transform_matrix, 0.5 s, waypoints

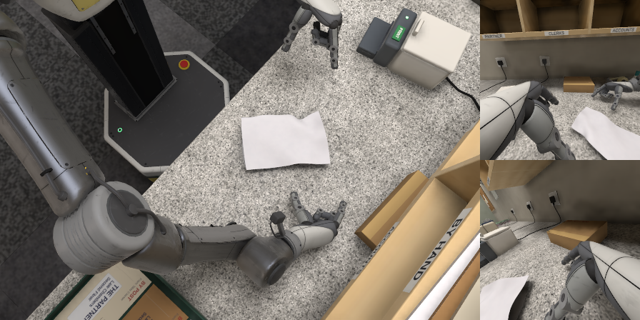R 680 -26 33, -38 66 -65, 88 47 -4, 68, tips 9 -6 134, 16 109 135, 7 48 80, -11 43 71. L 459 181 165, 26 -49 -83, -95 -30 -12, 68, tips 9 7 134, 16 -108 135, 7 -47 80, -11 -44 71. Camera 623 -233 953, -15 17 -97, 75 66 -1
right matrix: -0.275 0.883 -0.381 0.680 0.586 0.468 0.661 -0.026 0.762 -0.042 -0.646 0.033; gripper: 0.068; thumb: 0.009 -0.006 0.134; index: 0.016 0.109 0.135; middle: 0.007 0.048 0.080; ring: -0.011 0.043 0.071
left matrix: 0.193 -0.946 0.260 0.459 -0.815 -0.302 -0.494 0.181 0.546 -0.116 -0.830 0.165; gripper: 0.068; thumb: 0.009 0.007 0.134; index: 0.016 -0.108 0.135; middle: 0.007 -0.047 0.080; ring: -0.011 -0.044 0.071

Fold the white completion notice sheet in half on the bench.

right matrix: -0.275 0.884 -0.379 0.679 0.586 0.467 0.662 -0.026 0.762 -0.040 -0.647 0.034; index: 0.016 0.108 0.135
left matrix: -0.298 -0.951 0.079 0.505 -0.884 0.243 -0.399 0.251 0.360 -0.189 -0.914 0.199; thumb: 0.010 0.007 0.134; index: 0.017 -0.108 0.135; middle: 0.007 -0.047 0.081
